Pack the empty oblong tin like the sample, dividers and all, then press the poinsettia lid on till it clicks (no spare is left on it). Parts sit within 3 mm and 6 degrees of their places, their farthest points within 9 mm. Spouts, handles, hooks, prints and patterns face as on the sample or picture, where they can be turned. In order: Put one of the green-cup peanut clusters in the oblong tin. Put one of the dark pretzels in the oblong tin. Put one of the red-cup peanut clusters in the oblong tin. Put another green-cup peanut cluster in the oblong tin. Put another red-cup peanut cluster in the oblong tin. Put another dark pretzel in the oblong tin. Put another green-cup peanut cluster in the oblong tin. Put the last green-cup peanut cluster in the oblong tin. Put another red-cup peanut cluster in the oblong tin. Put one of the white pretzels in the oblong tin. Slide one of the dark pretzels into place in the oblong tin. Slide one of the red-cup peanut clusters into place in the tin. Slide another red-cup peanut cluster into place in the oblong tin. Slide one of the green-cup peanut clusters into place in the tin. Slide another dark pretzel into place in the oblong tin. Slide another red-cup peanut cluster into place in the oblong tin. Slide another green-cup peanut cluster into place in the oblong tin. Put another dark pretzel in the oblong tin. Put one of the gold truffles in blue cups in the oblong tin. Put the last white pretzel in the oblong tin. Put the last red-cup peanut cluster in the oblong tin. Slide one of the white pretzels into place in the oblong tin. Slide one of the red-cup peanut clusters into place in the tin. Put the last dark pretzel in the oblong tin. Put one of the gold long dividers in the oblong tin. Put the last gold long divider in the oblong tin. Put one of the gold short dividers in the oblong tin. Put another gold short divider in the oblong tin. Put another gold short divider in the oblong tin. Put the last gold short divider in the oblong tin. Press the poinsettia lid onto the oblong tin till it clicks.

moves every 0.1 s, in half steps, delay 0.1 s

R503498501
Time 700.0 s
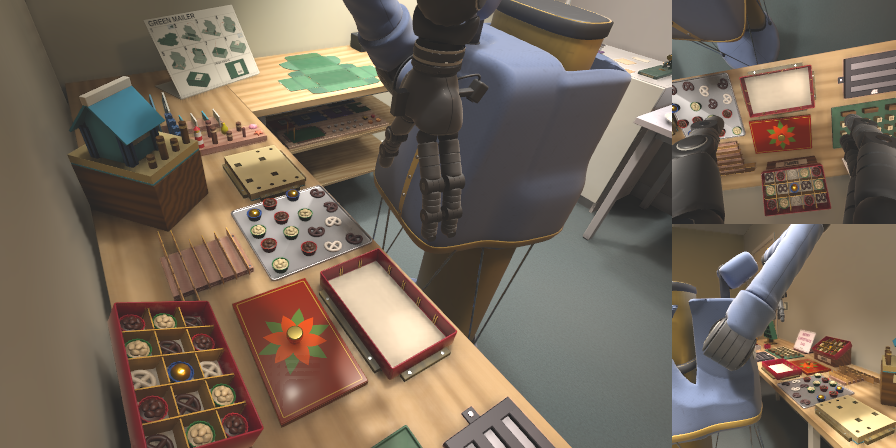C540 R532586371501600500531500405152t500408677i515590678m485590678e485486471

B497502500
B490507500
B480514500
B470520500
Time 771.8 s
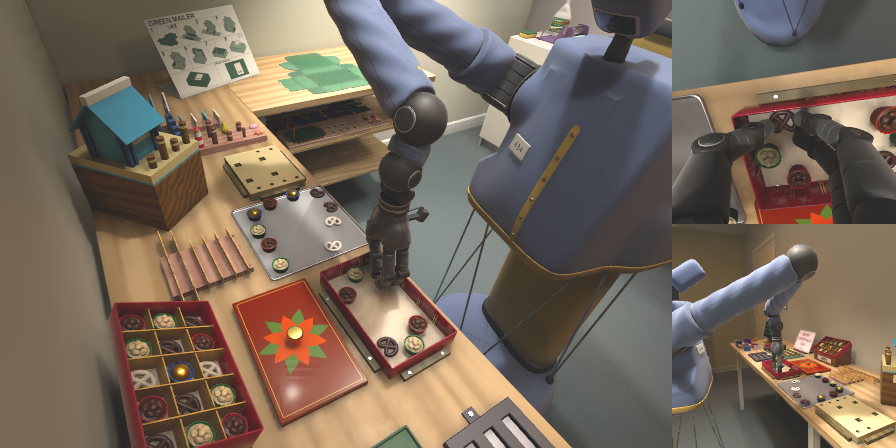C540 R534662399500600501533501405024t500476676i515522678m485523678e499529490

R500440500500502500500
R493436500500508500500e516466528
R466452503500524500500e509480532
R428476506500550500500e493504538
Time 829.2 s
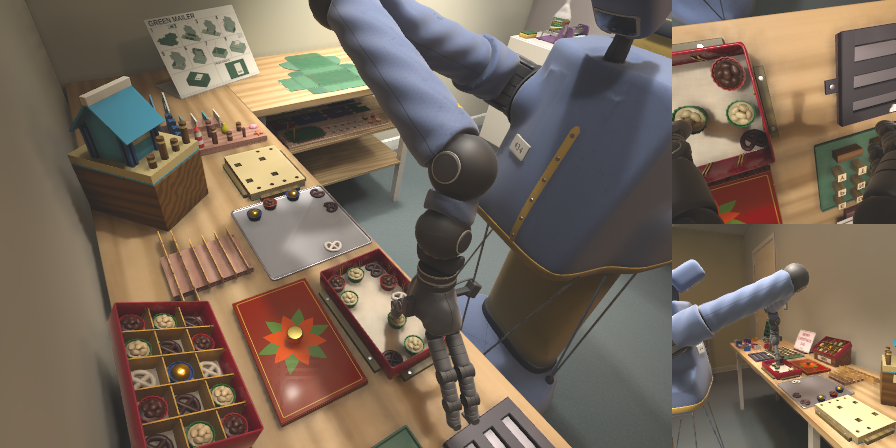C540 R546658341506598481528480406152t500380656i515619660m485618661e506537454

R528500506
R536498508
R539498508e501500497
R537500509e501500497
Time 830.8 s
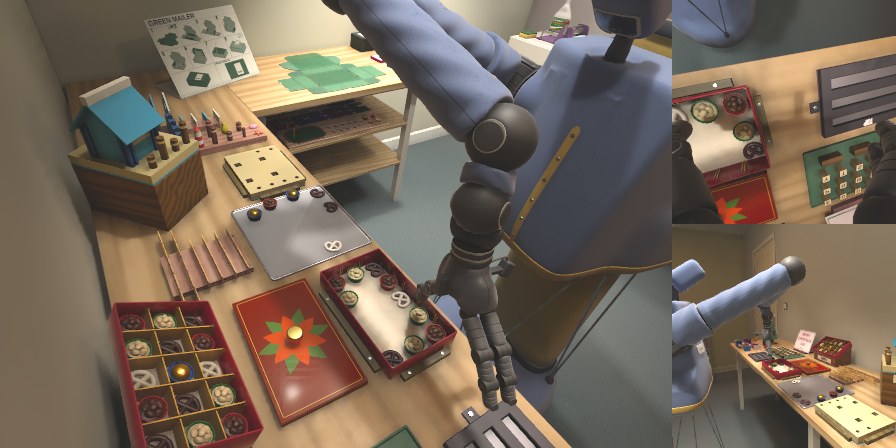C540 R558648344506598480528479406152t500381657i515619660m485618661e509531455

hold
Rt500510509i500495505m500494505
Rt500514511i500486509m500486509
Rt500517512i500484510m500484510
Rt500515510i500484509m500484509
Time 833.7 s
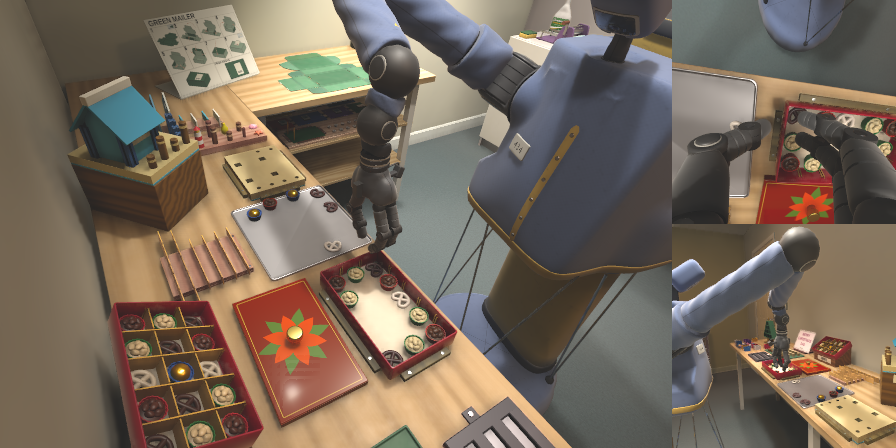C540 R526651417506600492559490420033t500472677i515527678m485527678e501526520

R446500620508482505500e519504611
R448502622508484505500e524508611
R446502620506484506500e529510612
R446500616506484506500e531512604
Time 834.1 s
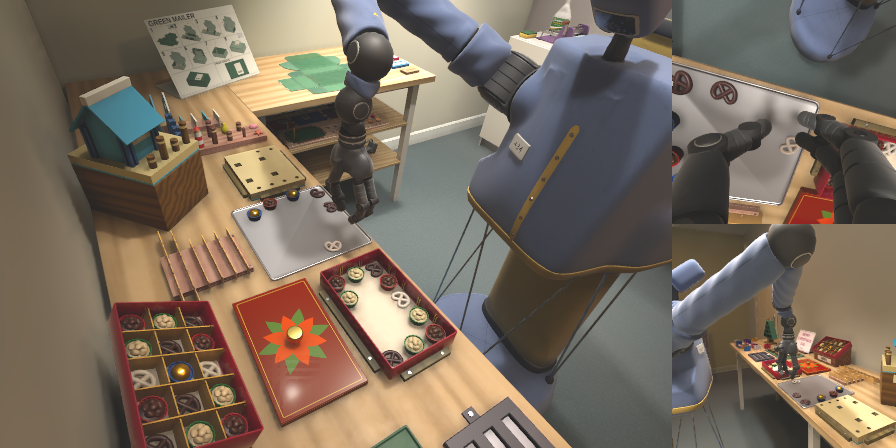C540 R515652443504600496569494428032t500472677i515527678m485527678e505527544

R452500607506484506500e531514592
R466500577506490506500
R480500544505494504500
R491498515
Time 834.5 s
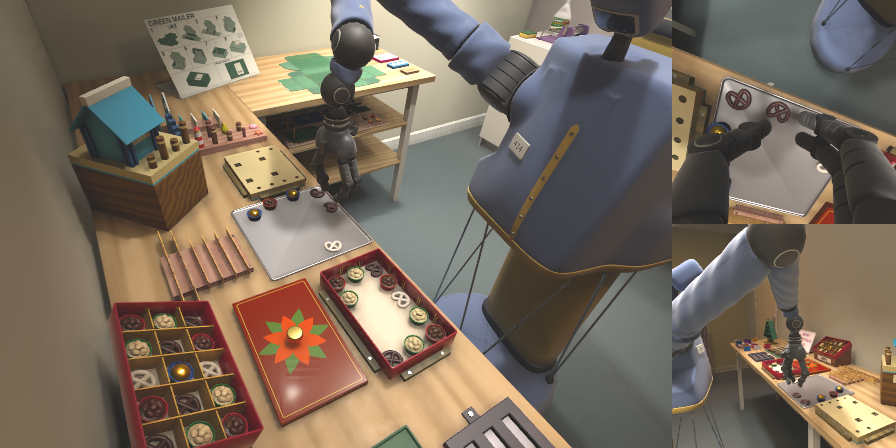C540 R506653462501600498576498435032t500472677i515527678m485526678e511529564

hold
hold
hold
hold
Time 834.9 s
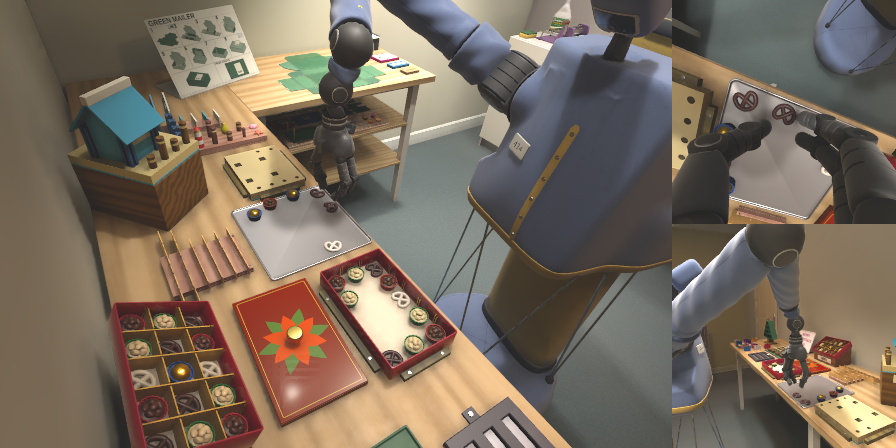C540 R505653463501600500576499435032t500472677i515527678m485526678e512530565

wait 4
R503496498
hold
hold
hold
R502500496500498500500t500501500i500498500m500499500
R504504495
R504516495500496500500i500499500
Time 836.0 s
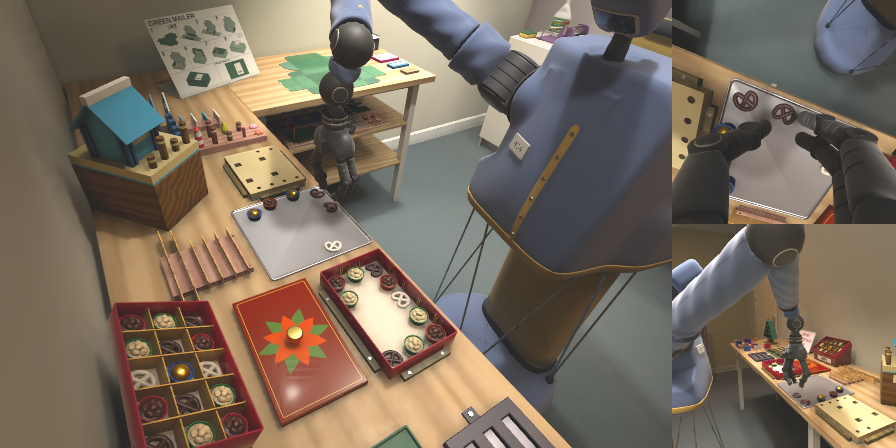C540 R505652463501600500576499435032t500472677i515527678m485526678e512529565

R503530498
R503540498
R503542498e485524495
R503530498
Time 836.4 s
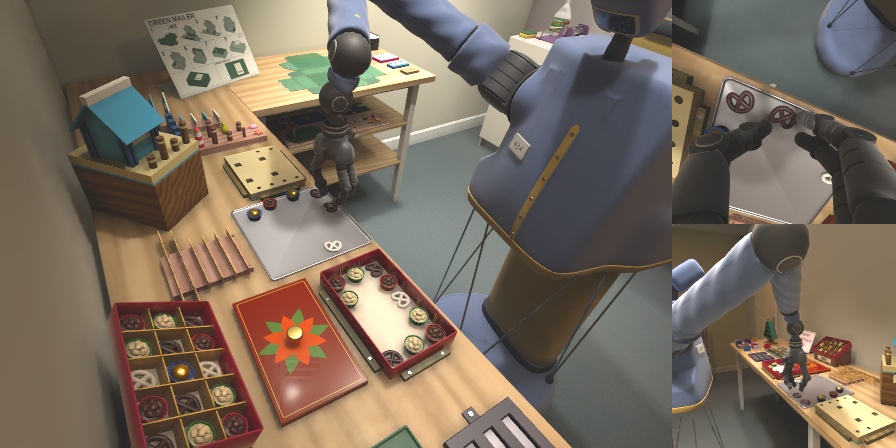C540 R506658463501600500577499437030t500473677i515526678m485526678e509533563

R502516499
hold
hold
hold
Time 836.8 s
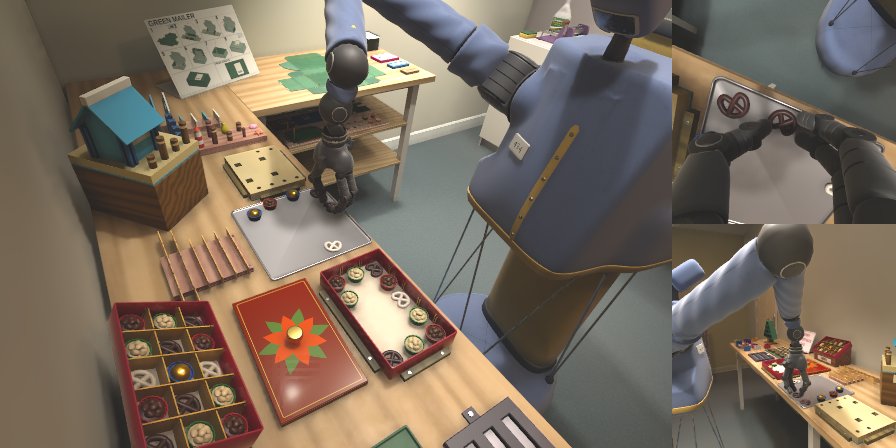C540 R506663462501600500577499437030t500473677i515526678m485526678e507535562

Rt500505500i500495500m500495500
hold
Rt500505500i500495500m500495500
Rt500505500i500495500m500495500
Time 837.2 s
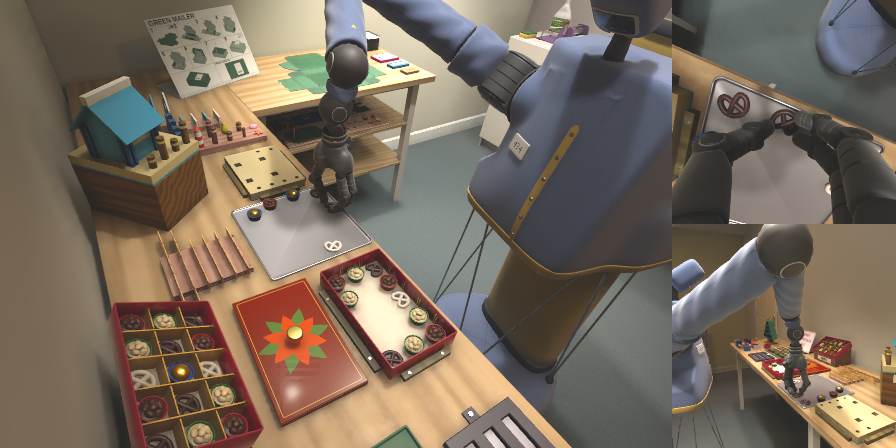C540 R506663462501600500577499437024t500476677i515522678m485522678e507535562

Rt500505500i500494500m500495500
Rt500505500i500494500m500495500
Rt500502499i500498499m500499499
Rt500505498i500496498m500497499
Rm500497498
Rt500505498
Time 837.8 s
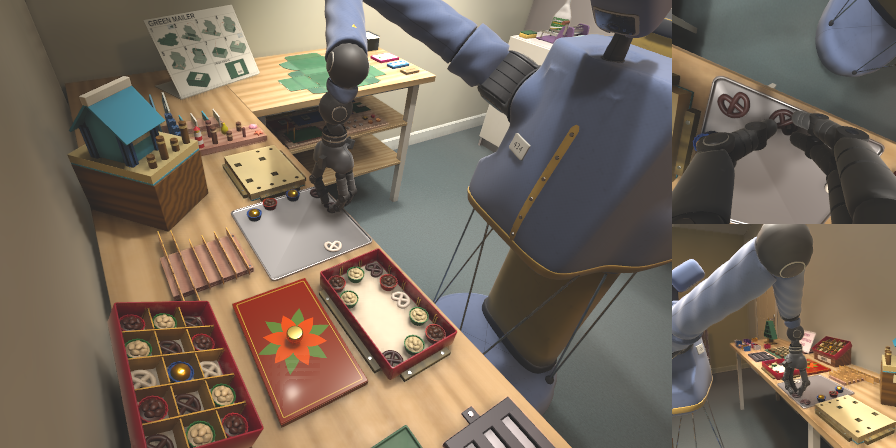C540 R506663462501600500577499437018t500480677i515520679m485519678e507535562

R503492498
R503480498
R502460499
R502436499
R506434487501498502500e520466501
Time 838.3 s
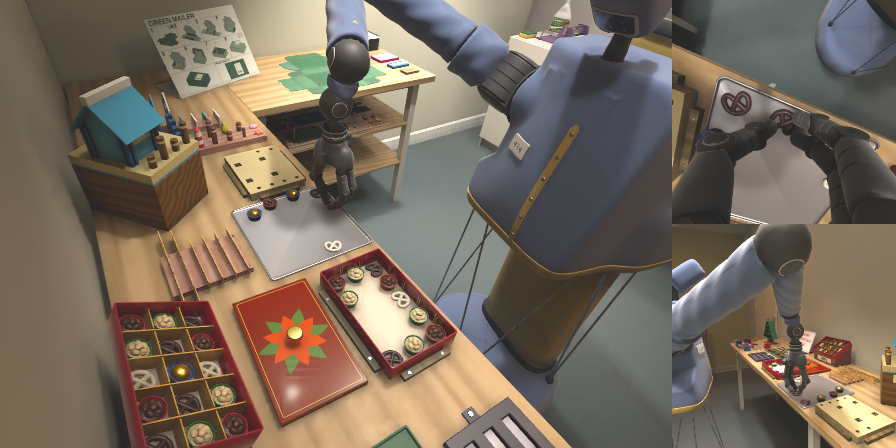C540 R506661462501600500577499437018t500480677i515520679m485520678e509533563

R514452463e505468471
R521478429502496499500e484476434
R528494396500496500500e470480398
R535502377500494500500e466484377
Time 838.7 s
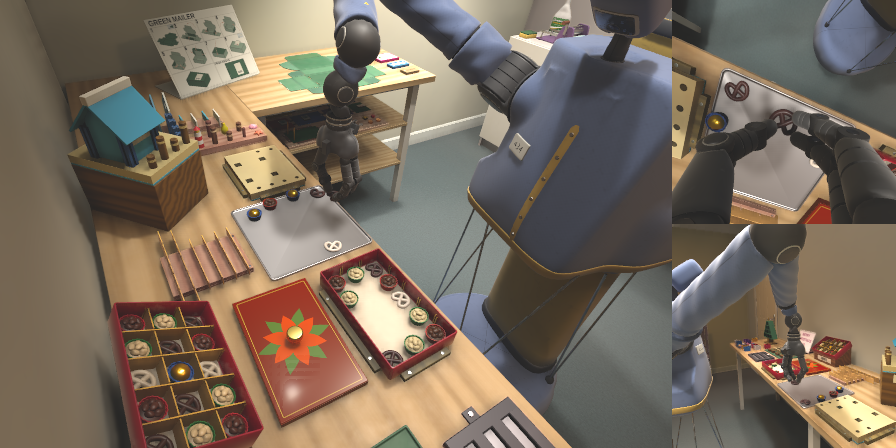C540 R507650458500600500578500438018t500480677i515520679m485520678e510526556

R540504370500494500500e467490371
R540504370499494498500e473496370
R538502371497494499500e482498372
R539502372498494501500e487502373
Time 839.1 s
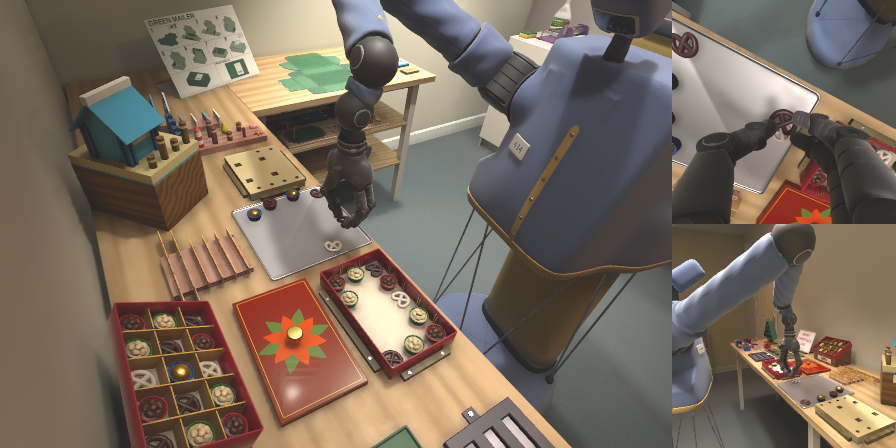C540 R514651429501600501581500441018t500480677i515520679m485520678e504522528

R540502370498494501500e493504371
R539504372497494499500e498508375
R538502378497494499500e504508384
R531502404
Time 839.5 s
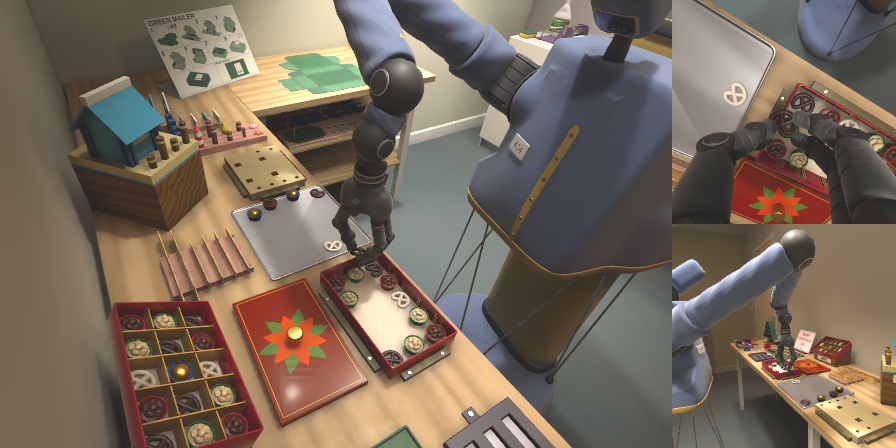C540 R522652402500600501583500445018t500480677i515520679m485520678e503522500

R521500437498496501500
R509500470
hold
hold
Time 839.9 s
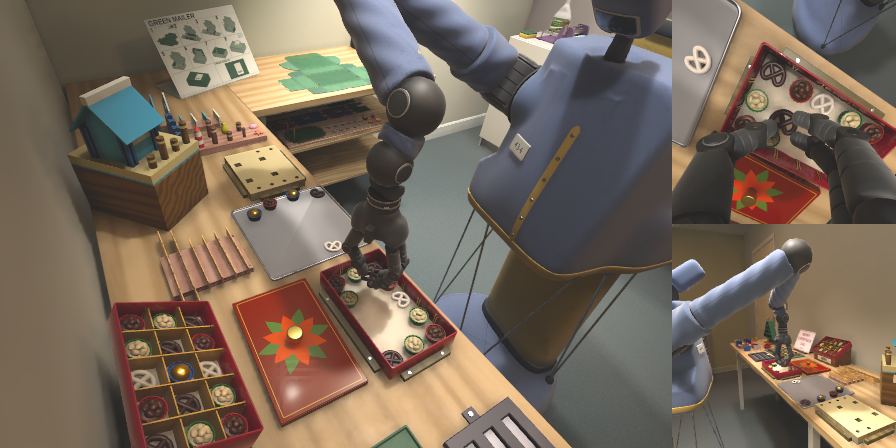C540 R526652388500600501585500447018t500480677i515520679m485520678e504523485

hold
hold
hold
hold
hold
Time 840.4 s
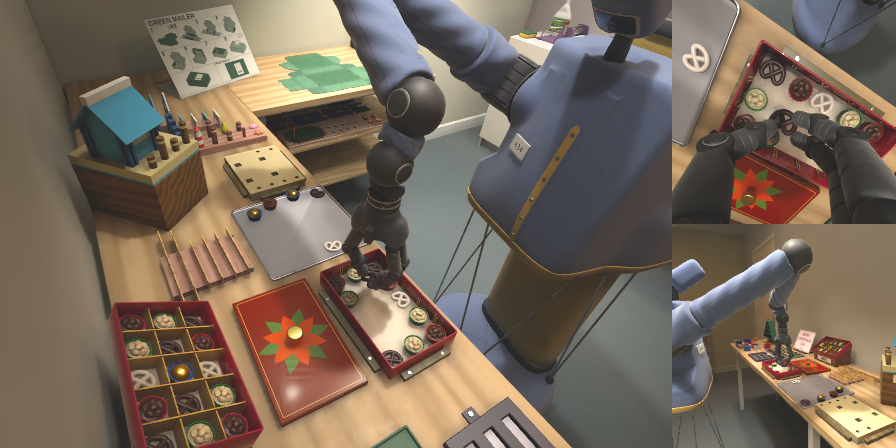C540 R526652388500600500585500447018t500480677i515520679m485520678e504523485

hold
R501500497
R501504497
R501516497
R502530499500498500500
R502538499
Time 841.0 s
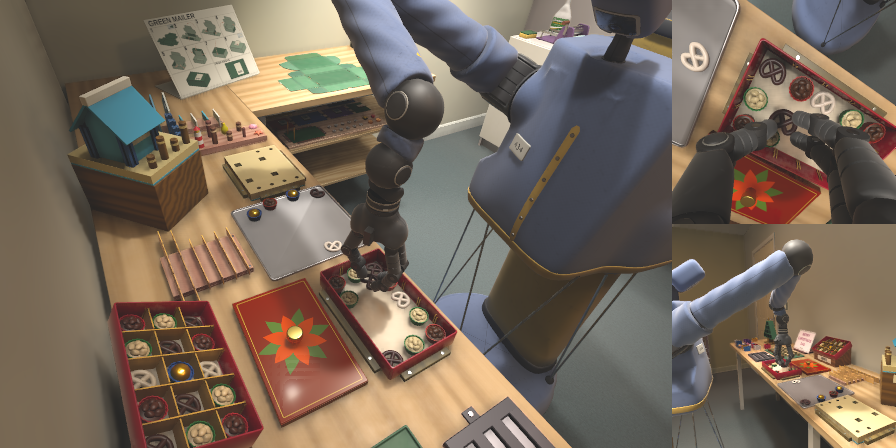C540 R526653387500600500585500447018t500480677i515520679m485520678e503524485

R502540499e488526489
R503530498e494518490
R503516498500500500500
hold
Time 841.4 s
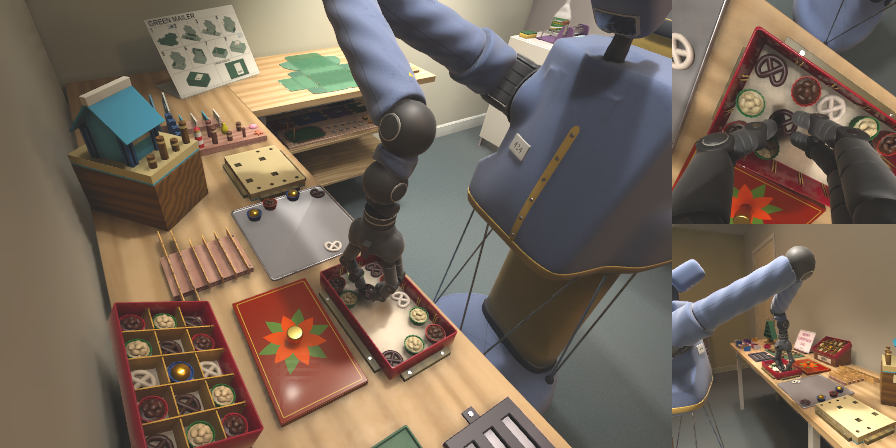C540 R526661388501600500585500448018t500480677i515520679m485520678e501529482

hold
hold
Rt500504498i500496498m500497499
Rt500501499i500499499m500500499
Rt500498500i500502500m500502500
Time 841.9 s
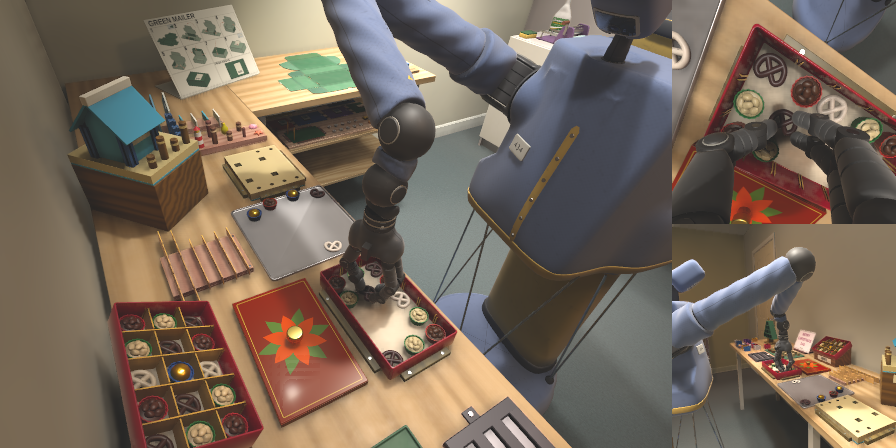C540 R526663387501600500585500448018t500479677i515520679m485519678e501529482

Rt500497500i500503500m500503500
Rt500496500
Rt500498500
hold
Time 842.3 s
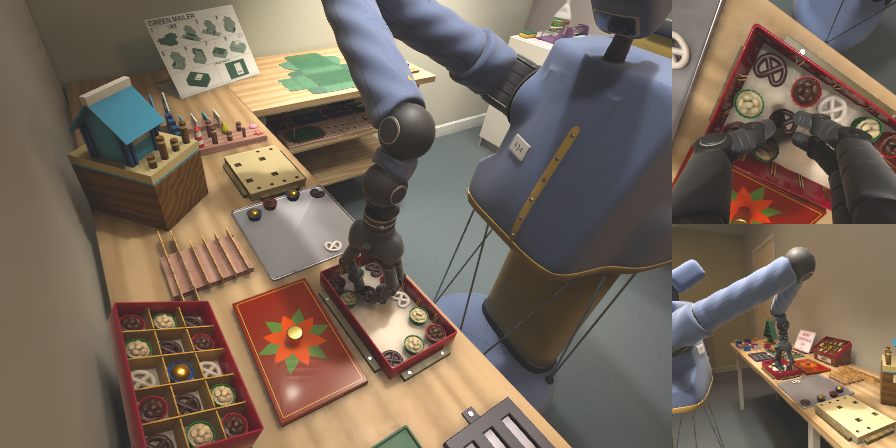C540 R526663387501600500585500448023t500477677i515522678m485522678e501529482

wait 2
R502496499
R502484499
R504462500
R503444501
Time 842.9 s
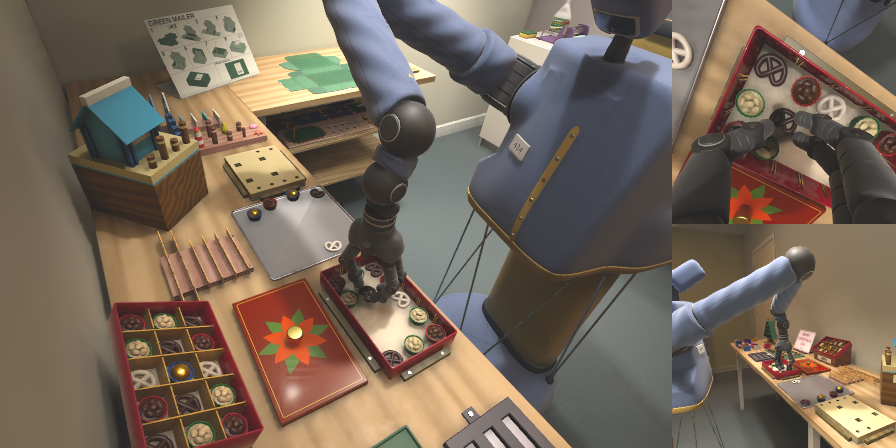C540 R526661387501600500585500448024t500476677i515523678m485522678e501529483

R498436504500502500500
R479448519500506500500e509474537
R453472542500510500500e498486556
R430492562500516500500e487504575
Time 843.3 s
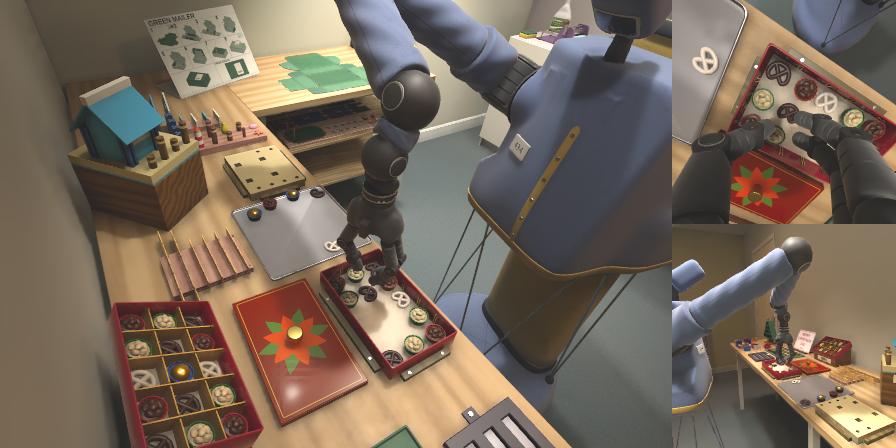C540 R523650390500600500584500446024t500476677i515523678m485522678e504522488

R412502578500520500500e484514589
R405504582500522500500e486518592
R405502585501524502500e489516590
R407502584501524502500e493518585
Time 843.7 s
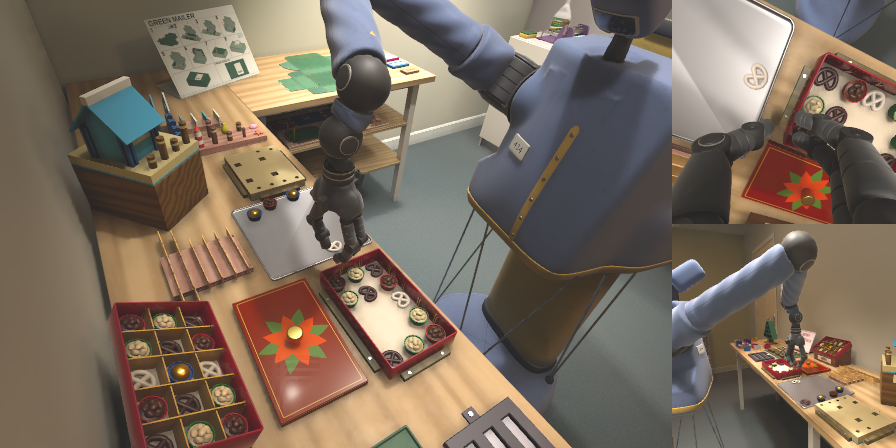C540 R504650406501600499575499434024t500476677i515523678m485522678e501524506

R404502583501522502500e495518581
R402502584501522502500e498518578
R405500585501522502500e499518572
R407500584501522502500e501518568
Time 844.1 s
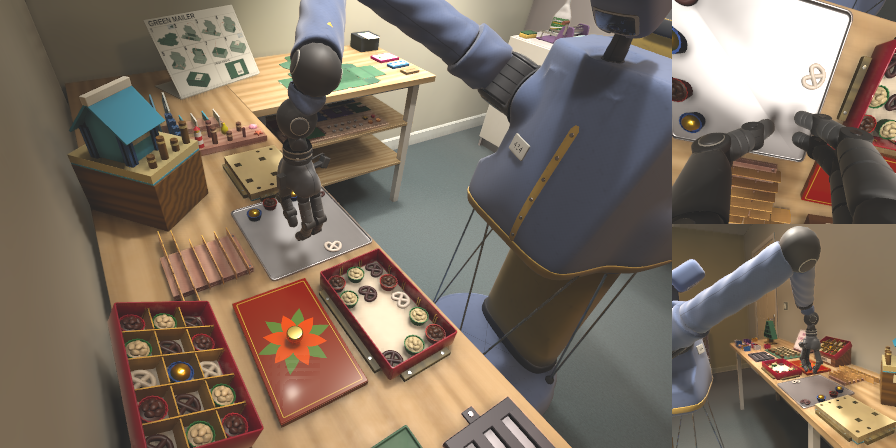C540 R486651422501600499565499424024t500476677i515523678m485522678e501527524

R404500583501522502500e501518561
R407500581501522502500e501520554
R412500578501522502500e501520547
R429500563501518502500e502516532
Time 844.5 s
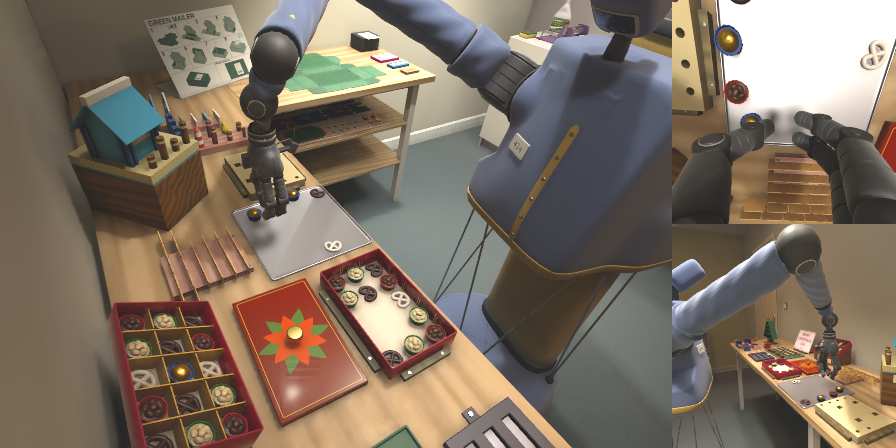C540 R464652442501600499550499414024t500476677i515523678m485522678e501530538

R456498538501510502500
R480498517501504502500
R496498505501502502500
hold
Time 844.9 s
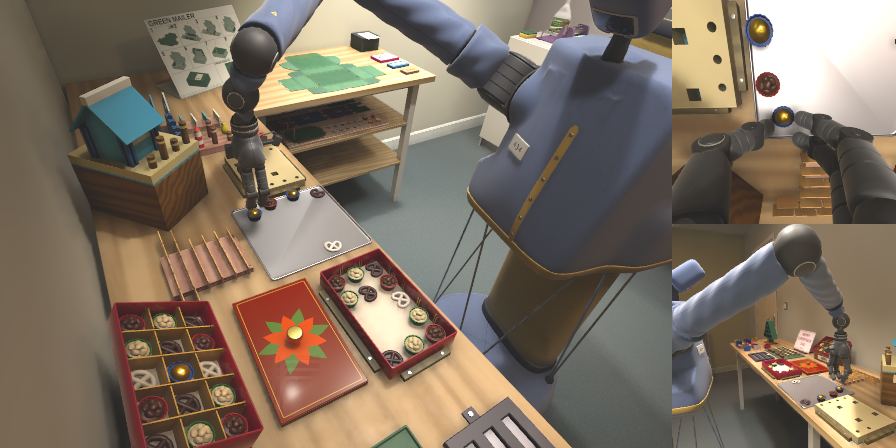C540 R455653450501600499544499410024t500476677i515523678m485522678e502532543

R503496498
hold
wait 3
R502500499t500492500i500508500m500508500
R502504499
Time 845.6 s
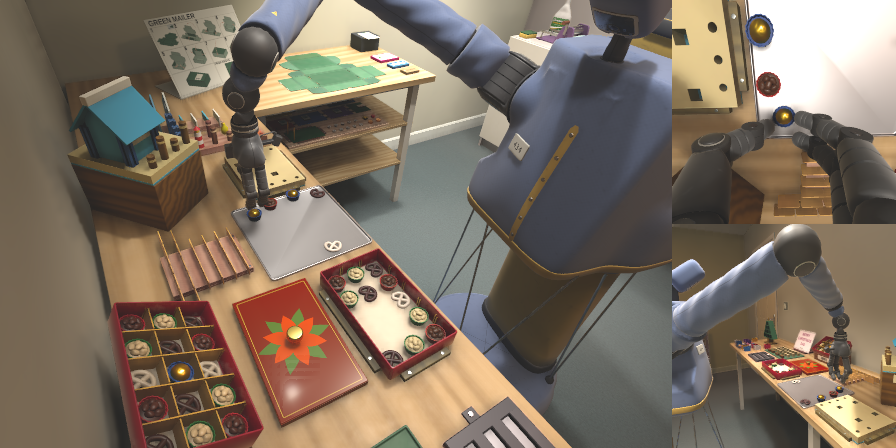C540 R455653450501600499544499410024t500476677i515523678m485522678e502532543

R502518499
R502532499
R502542499
R502542499
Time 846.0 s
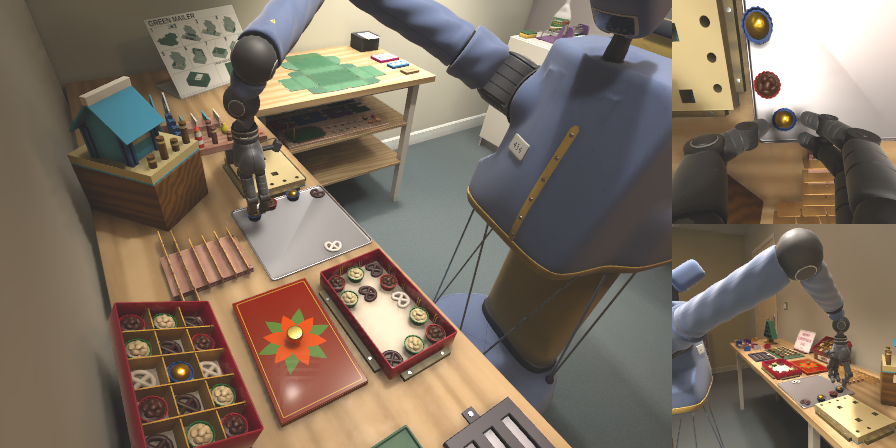C540 R455658450501600500544499410040t500468677i515530678m485530678e501535543

R502530499
R502516499e494510494
R502504499
R503498498
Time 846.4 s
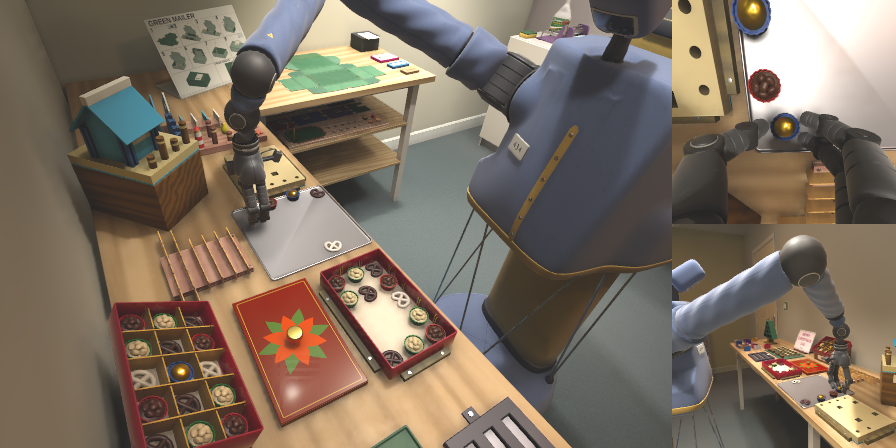C540 R455664450501600500544499410040t500468677i515531678m485530678e499538542

hold
hold
Rt500504500i500495500m500496500
Rt500505500i500494500m500495500
Rt500505500i500494500
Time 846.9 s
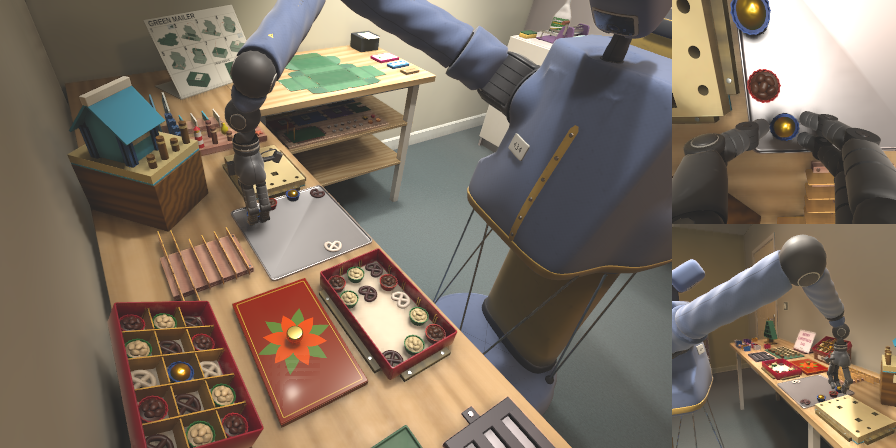C540 R455664450501600499544499410039t500469677i515530678m485530678e499538542

Rt500501500i500499500m500495500
Rm500495500
Rt500504499i500496499m500499500
Rt500507498i500494498m500498499
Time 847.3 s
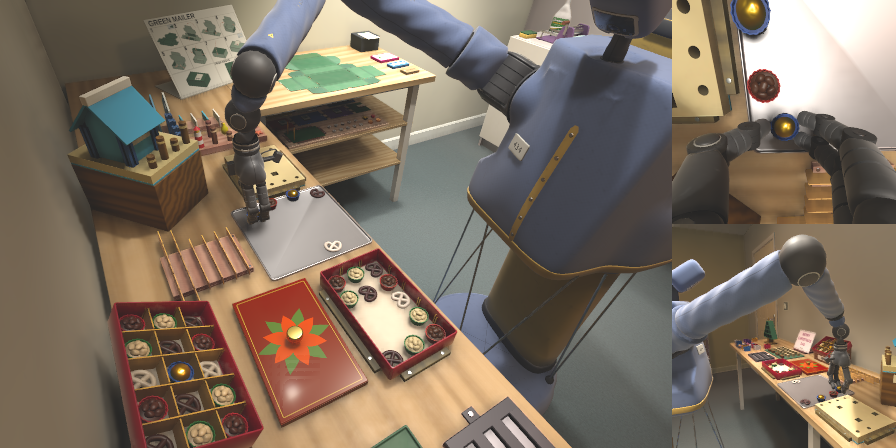C540 R455664450501600499544499410033t500471677i515527679m485525678e499538542

Ri500495499
R502496499m500497499
R502486499
R503472498i500495499
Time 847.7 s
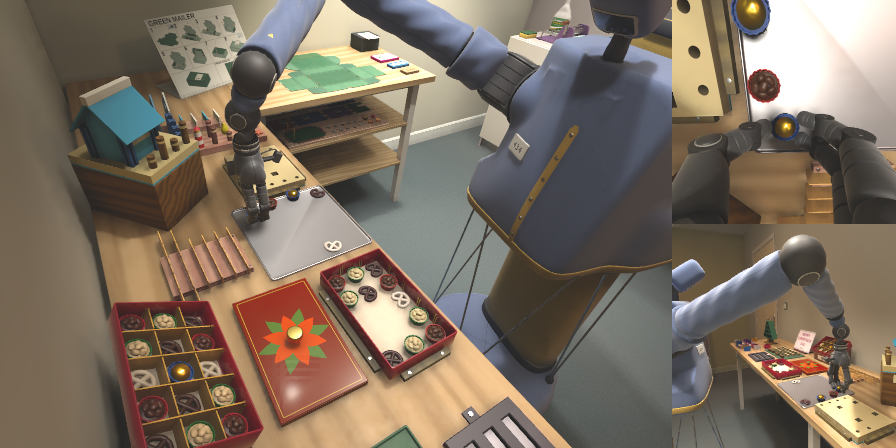C540 R455664450501600499544499410031t500473676i515526679m485525678e499538542

R503446498
R505428497m500496499
R519436485500504500500e513468491
R538460466503508501500
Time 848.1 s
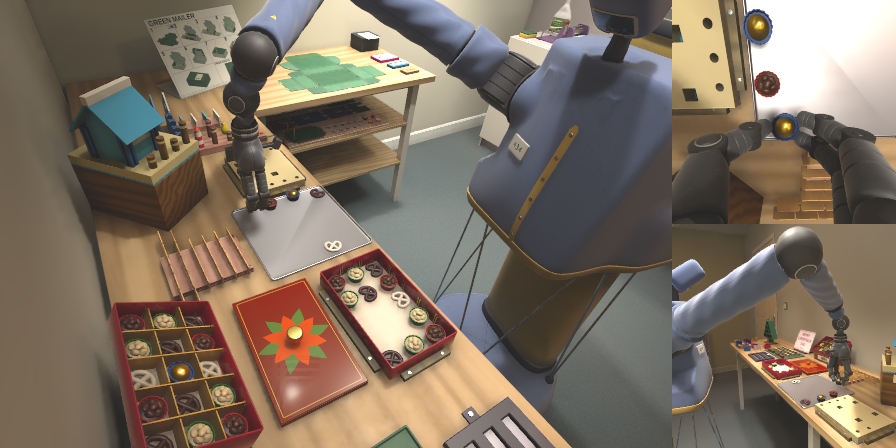C540 R455653449500600499544499410030t500473676i515526679m485525678e501534543

R564484440503512501500
R586496419500514500500
R599502410500516500500t500506499e487502442
R602500408500518500500t500507498i500494498e488498434
